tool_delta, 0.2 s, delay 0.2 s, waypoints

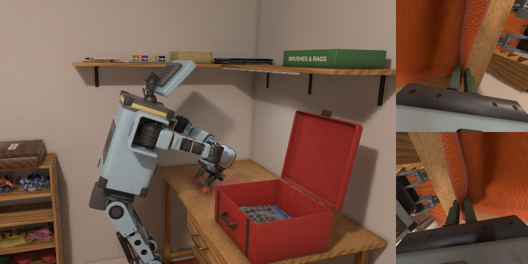R 60 725 1895, -55 82 -16, 79 57 22, 12. L 15 726 2069, -55 82 -16, -79 -58 -22, 10. Base. Camera 767, 0 21 98, 100 -2 0

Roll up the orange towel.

R500501501502500500498 L500499501498500500501 B500500500
